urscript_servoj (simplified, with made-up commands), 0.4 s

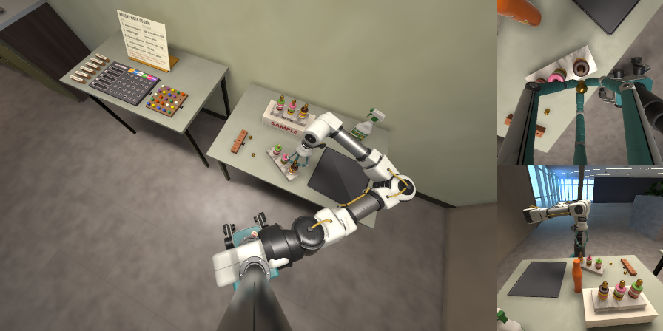R joints 77 86 -61 118 -86 99 72, 393 -376 191, 0 1 -100, -76 65 0, 15, tips 0 -10 199, 13 8 199, -14 8 199. Torso joints 265. Base. Camera 127 -27 1039, 35 -10 -93, -29 -96 -1
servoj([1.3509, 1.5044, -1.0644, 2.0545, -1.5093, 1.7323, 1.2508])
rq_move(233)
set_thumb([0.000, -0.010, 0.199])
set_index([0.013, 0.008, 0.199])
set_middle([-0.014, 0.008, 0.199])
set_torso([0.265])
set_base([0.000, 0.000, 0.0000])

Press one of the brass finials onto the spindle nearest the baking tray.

servoj([1.3534, 1.5287, -1.0545, 2.0479, -1.5017, 1.7474, 1.2222])
rq_move(255)
set_thumb([0.000, 0.004, 0.193])
set_index([-0.007, -0.002, 0.190])
set_middle([0.007, -0.004, 0.190])
set_base([0.000, 0.000, -0.0006])
